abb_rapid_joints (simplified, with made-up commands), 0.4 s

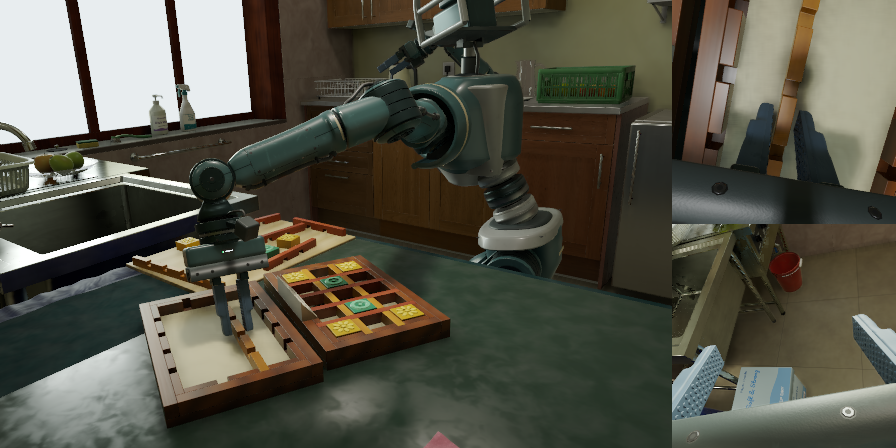R joints 91 84 -38 128 -91 83 43, 401 -317 352, 84 16 -51, 12 -99 -11, 110. L joints 47 110 -77 62 -83 76 101, 101 801 32, -27 18 -95, 56 83 0, 20. Torso joints 248. Base. Camera -389 1304 391, 51 -81 -30, -85 -52 -4
T_ROB_R: MoveAbsJ [90.9,83.7,-37.8,128.0,-90.6,82.8,43.0], v10, fine, tool0;
T_ROB_R: g_MoveTo 110.0;
T_ROB_L: MoveAbsJ [46.6,110.3,-76.6,61.5,-83.1,75.6,100.5], v10, fine, tool0;
T_ROB_L: g_MoveTo 19.6;
Set_torso [247.8];
Set_base [0.0,0.0,0.0];

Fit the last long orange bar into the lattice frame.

T_ROB_R: MoveAbsJ [90.8,83.8,-37.8,128.1,-90.6,82.7,43.0], v10, fine, tool0;
T_ROB_L: MoveAbsJ [48.5,112.4,-72.4,63.3,-85.7,79.8,98.2], v80, fine, tool0;
